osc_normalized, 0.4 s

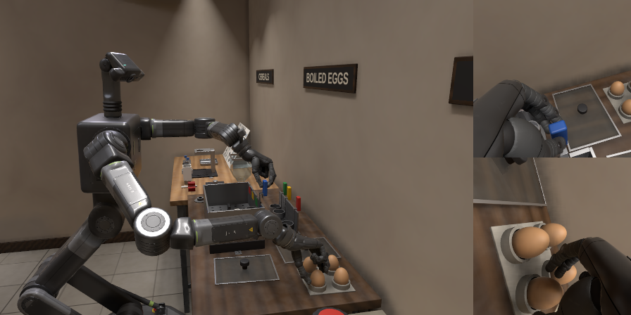R 628 -447 795, 31 -36 -88, 86 50 10, 52, tips 15 13 125, 24 80 125, 6 80 125, -10 40 66, -21 39 59. L 545 -146 979, 0 -48 -88, -100 -7 3, 9, tips 15 -35 125, 23 -59 125, 6 -60 125, -10 -43 56, -22 -42 51. Base. Camera 289 -1274 1368, 13 96 -24, 99 -14 -2

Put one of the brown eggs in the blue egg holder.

[0.007, -0.009, -0.017, 0.000, 0.000, 0.000, 0.58, 0.000, 0.075, 0.000, 0.000, -0.076, 0.000, 0.000, -0.096, 0.000, 0.000, 0.000, 0.000, 0.000, 0.000, 0.000, 0.023, 0.001, -0.112, -0.001, 0.029, -0.001, 1.00, 0.000, 0.000, 0.000, 0.000, 0.000, 0.000, -0.002, -0.008, 0.008, 0.000, 0.000, 0.000, 0.000, 0.000, 0.000, 0.000, 0.000, 0.000]
